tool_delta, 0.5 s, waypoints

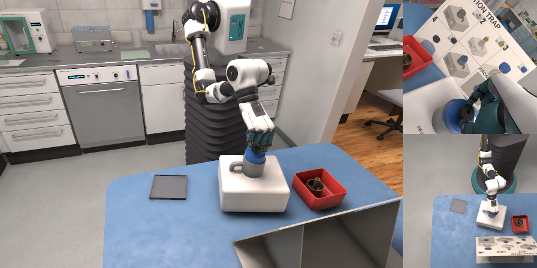R 173 429 587, -5 100 -3, 48 0 -88, 13, tips 14 27 124, 16 65 125, 7 44 63, -10 42 56, -22 41 51. Base. Camera 623, 1 55 84, 100 -2 0

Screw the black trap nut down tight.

R498499500484535632487t504513497i501489497m500500500r500500500l501499500 B500500500
